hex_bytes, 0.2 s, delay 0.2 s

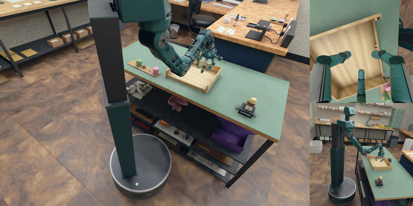R 368 636 1012, -12 99 -8, -98 -13 -15, 60, tips 0 -38 152, 33 19 153, -33 19 153. Base. Camera 764, 3 70 71, 100 -4 0

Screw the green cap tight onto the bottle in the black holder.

5C49D08507C482F6D9974800800800800800800800800800800800800
